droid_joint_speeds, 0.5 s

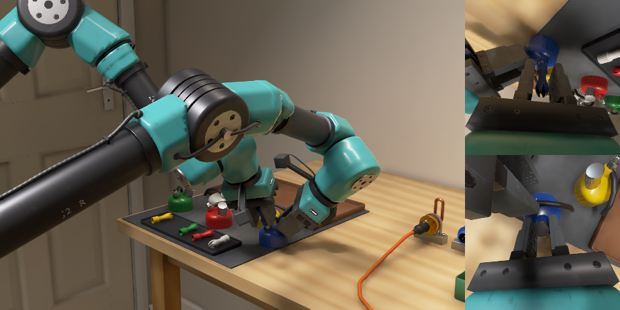R joints -8 65 51 21 82 -132, 741 -57 899, -33 60 -73, 71 66 23, 21. L joints -26 50 104 -79 35 129, 693 -37 921, 47 9 -88, -55 81 -21, 24. Camera -9 -993 1366, 53 81 -26, 83 -55 -1

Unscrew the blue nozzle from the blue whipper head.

[0.00, 0.00, 0.00, 0.00, 0.00, 0.00, 1.00, 0.00, 0.00, 0.00, 0.00, -0.01, -1.99, 0.74]
